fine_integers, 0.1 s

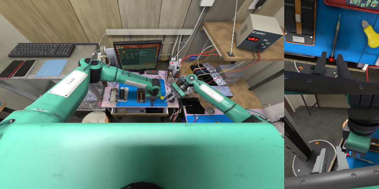R 428 -170 161, -42 77 -49, 88 48 0, 22. L 469 -83 53, -5 1 -100, -1 -100 -1, 24. Base. Head 0 60. Camera 122 -2 765, 50 0 -87, 0 -100 0
42765,-17037,16133,-10966,-18454,-6412,2199,46859,-8329,5253,-31328,112,764,2397,0,0,0,-10,10491

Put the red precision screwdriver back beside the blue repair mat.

42767,-17039,16141,-10967,-18456,-6411,2199,48155,-6224,9163,-31317,114,788,2397,-1,-7,-3,-14,10490
